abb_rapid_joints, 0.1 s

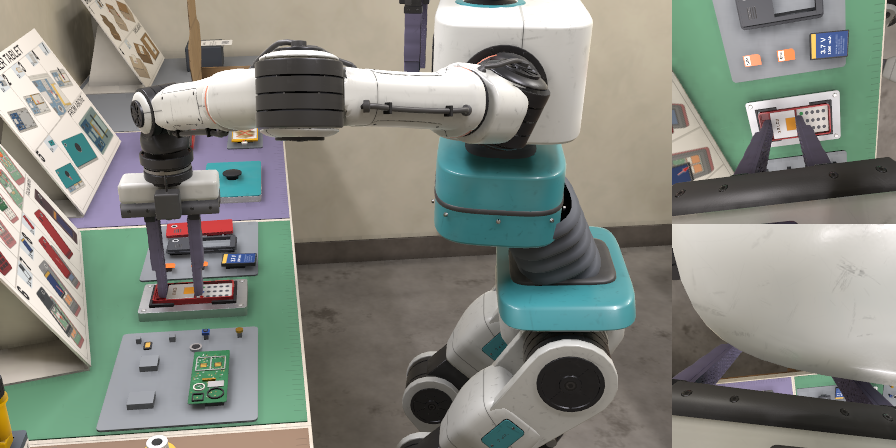R joints 127 32 -69 131 -40 96 -72, 185 -104 1059, 0 0 -100, 0 100 0, 128. L joints 110 49 -120 98 -78 75 -31, 480 279 833, 0 0 -100, -97 -26 0, 38. Torso joints 277. Base. Camera 88 1206 1371, 16 -90 -41, -99 -17 -1
T_ROB_R: MoveAbsJ [127.2,32.3,-69.5,131.1,-39.5,95.9,-72.4], vmax, fine, tool0;
T_ROB_R: g_MoveTo 128.0;
T_ROB_L: MoveAbsJ [110.2,49.1,-119.6,97.5,-78.5,74.8,-31.4], vmax, fine, tool0;
T_ROB_L: g_MoveTo 37.9;
Set_torso [277.4];
Set_base [0.0,0.0,0.0];

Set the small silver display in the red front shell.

T_ROB_L: g_MoveTo 41.7;
